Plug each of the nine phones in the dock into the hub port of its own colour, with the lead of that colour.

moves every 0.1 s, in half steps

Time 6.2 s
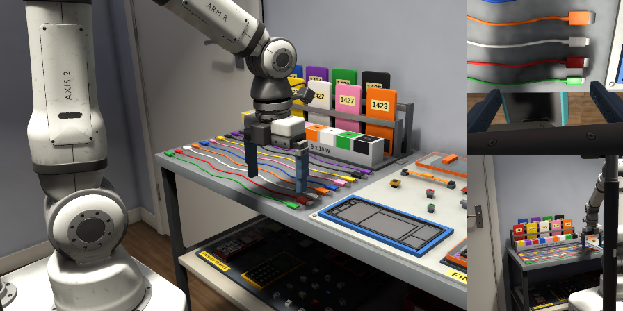C519 R515585443501600501569500428110e444477408

Re489524494
hold
hold
hold
hold
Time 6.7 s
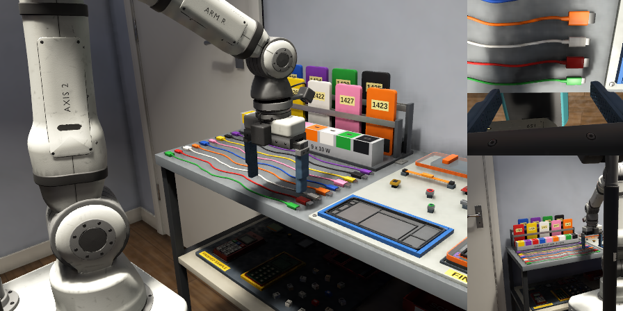C519 R515585443501600500569500428110e442480408

hold
R502492501500500500460
R503484502500498500460
R510480507496490499460
R519482512492482501460
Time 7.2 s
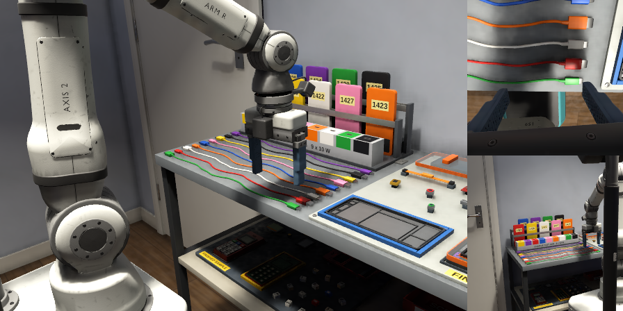C519 R517582444501600499572498431086e442480408

R528490519489472502460
R533494522489468502460
R535498523487464500460
R537500525487464500460
R537500525484464501464
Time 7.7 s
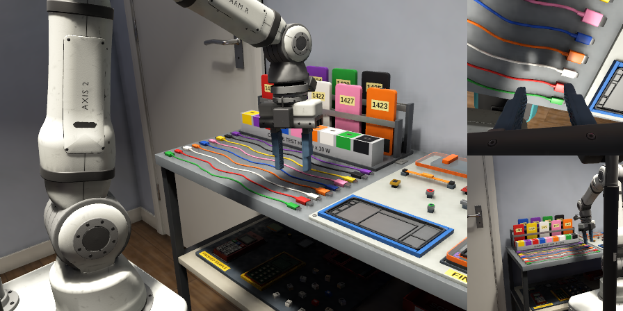C519 R525580450502599488589493455041e451481414

R537498525484464501500
R537498525487464500500
R535500523487464500500
R535500523487464500500
R537500525486464502500
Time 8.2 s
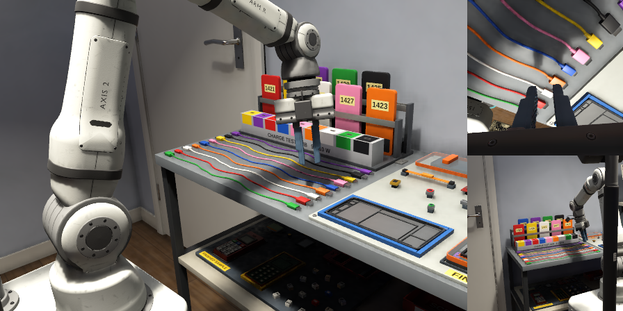C519 R534580456507597477599490487018e460484421

R537500525486464502500
R537500525486464499500
R535500523486464499500
R535502523487464500500
R537504525487464500500
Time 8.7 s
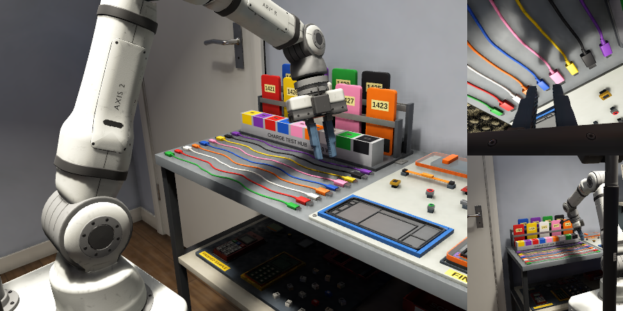C519 R544580462515594468598491520018e467488428

R537502525487464500500
R537502525486464502500
R535502523486464502500
R533506522487464500500
R530512520488466499500
